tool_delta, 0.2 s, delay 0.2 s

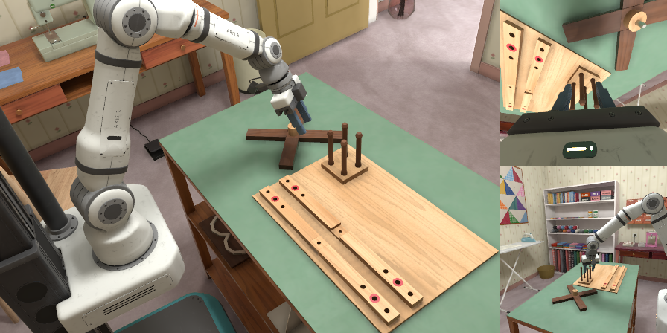R 46 726 984, 37 92 -13, 34 -1 94, 45. Base. Camera 873, -9 65 75, 99 14 0

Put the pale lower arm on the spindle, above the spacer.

R447407521512500527500 B500500500
